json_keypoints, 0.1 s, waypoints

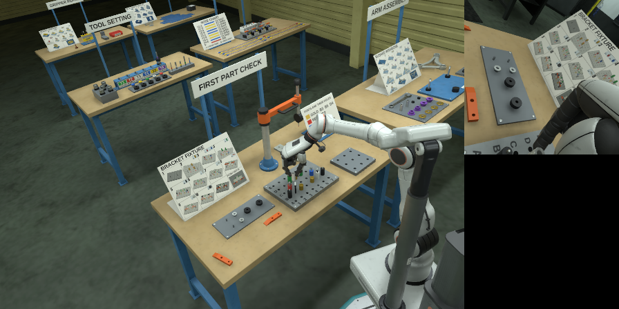R 572 269 157, 1 2 -100, 37 93 3, 2, tips 21 50 176, 22 83 178, 10 64 89, -14 60 80, -31 59 73. Base. Camera -630 732 1211, 81 -13 -57, -25 -96 -14
{"arm": {"points": [570.9, 265.8, 277.4, 568.2, 258.4, 157.2, 576.3, 278.9, 157.7], "thumb": [20.8, 50.1, 176.4], "index": [22.4, 82.9, 178.1], "middle": [9.6, 63.9, 89.2], "ring": [-14.1, 60.4, 79.8], "little": [-31.0, 59.1, 72.5]}, "base": [0.0, 0.0, 0.000]}

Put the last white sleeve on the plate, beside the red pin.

{"arm": {"points": [572.9, 258.9, 273.7, 569.6, 251.6, 153.5, 576.9, 270.2, 153.9], "thumb": [22.1, 65.0, 171.6], "index": [24.4, 68.8, 173.1], "middle": [9.5, 63.3, 89.7], "ring": [-14.3, 60.7, 79.4], "little": [-30.3, 58.9, 73.1]}}
